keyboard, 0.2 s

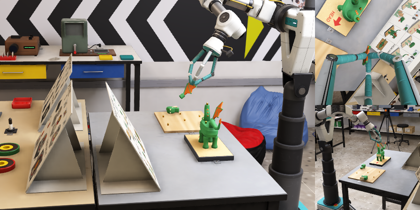R 158 460 1833, -48 83 -28, -79 -55 -27, 0, tips 0 -7 197, 5 3 199, -2 4 198. Base. Camera 709, 1 29 96, 100 -3 0

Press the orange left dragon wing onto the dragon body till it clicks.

> a1 z40
